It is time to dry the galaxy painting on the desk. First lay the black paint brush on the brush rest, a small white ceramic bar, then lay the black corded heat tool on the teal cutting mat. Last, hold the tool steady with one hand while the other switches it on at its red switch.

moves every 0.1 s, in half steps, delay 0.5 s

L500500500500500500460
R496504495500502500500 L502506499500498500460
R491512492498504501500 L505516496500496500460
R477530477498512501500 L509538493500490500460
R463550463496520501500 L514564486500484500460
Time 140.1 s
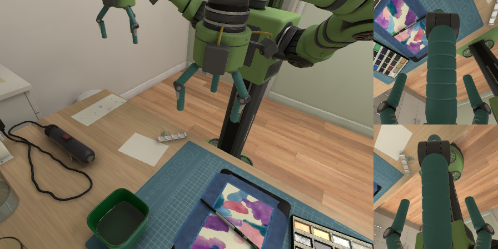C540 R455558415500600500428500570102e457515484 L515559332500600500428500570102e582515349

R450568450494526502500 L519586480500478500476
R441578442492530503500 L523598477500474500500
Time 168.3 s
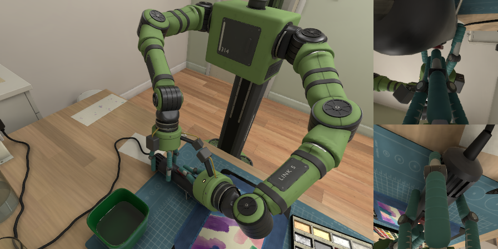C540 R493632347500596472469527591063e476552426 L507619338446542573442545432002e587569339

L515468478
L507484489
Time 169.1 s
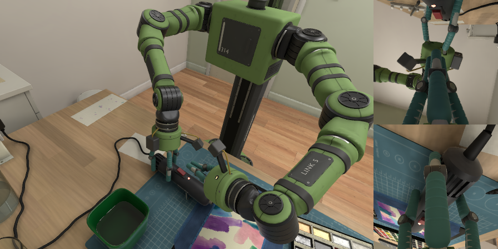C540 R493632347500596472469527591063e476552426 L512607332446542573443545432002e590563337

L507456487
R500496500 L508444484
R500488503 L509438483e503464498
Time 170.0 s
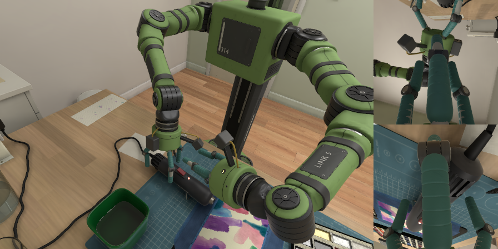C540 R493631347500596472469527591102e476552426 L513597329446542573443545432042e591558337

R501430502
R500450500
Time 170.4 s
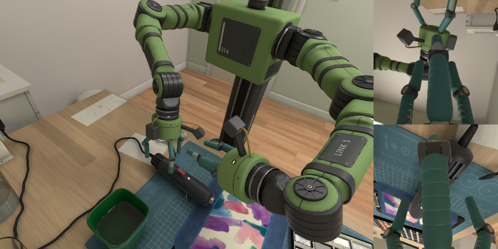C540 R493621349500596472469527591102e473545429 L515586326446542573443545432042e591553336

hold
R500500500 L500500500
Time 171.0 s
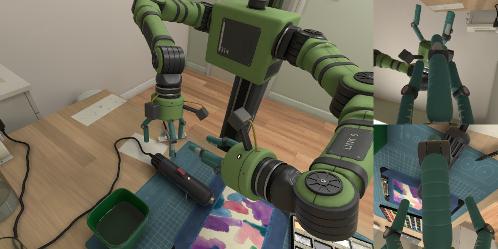C540 R493607350500596472469527591102e473537431 L515582325447542573443545432042e591552337

L505490491500500500540
L507486489500500500522
L508486491
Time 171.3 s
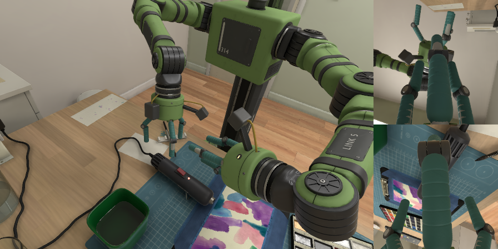C540 R493607350500596472469527591102e473537431 L515582325447542573443545432042e591552337

L505490493
hold
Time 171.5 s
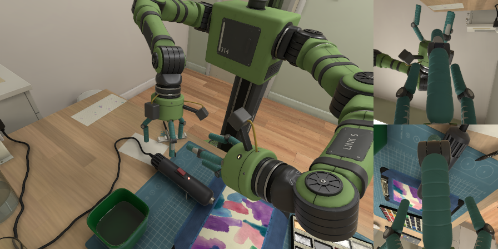C540 R493607350500596472469527591102e473537431 L515582325447542573443545432068e591552337

L502498499
hold
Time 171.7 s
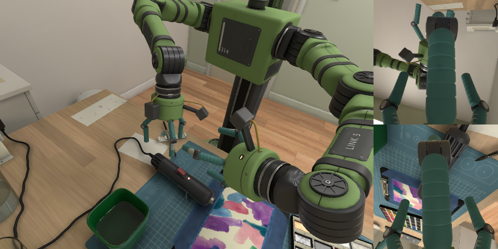C540 R493607350500596472469527591102e473537431 L516581324446542573443545432097e590551337

hold
hold
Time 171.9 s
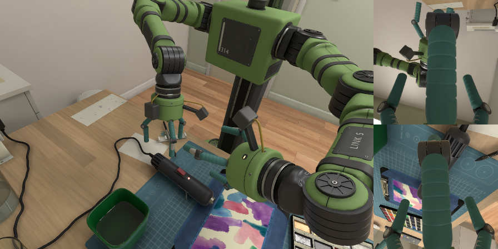C540 R493607350500596472469527591102e473537431 L516580323446542573443545432102e590551337

hold
hold
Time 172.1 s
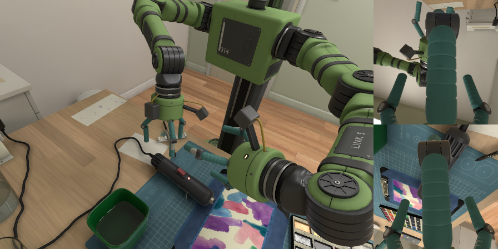C540 R493607350500596472469527591102e473537431 L517580323447542573443545432102e590551337

hold
hold
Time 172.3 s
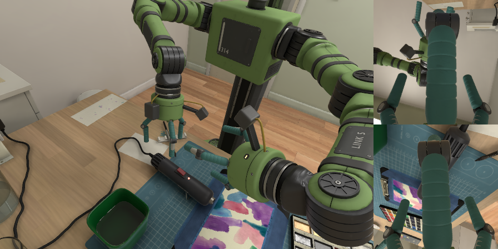C540 R493607350500596472469527591102e473537431 L517579323447542573443545432102e590551337

hold
hold
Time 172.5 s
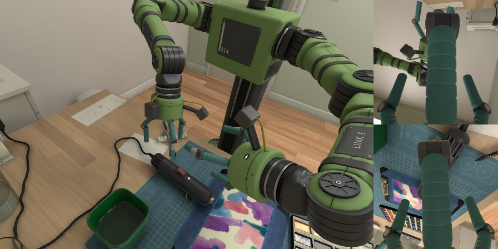C540 R493607350500596472469527591102e473537431 L517579323447542573443545432102e590551337

hold
hold
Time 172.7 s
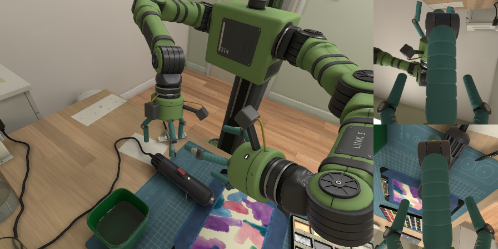C540 R493607350500596472469527591102e473537431 L517579323447542573443545432102e590551337

done
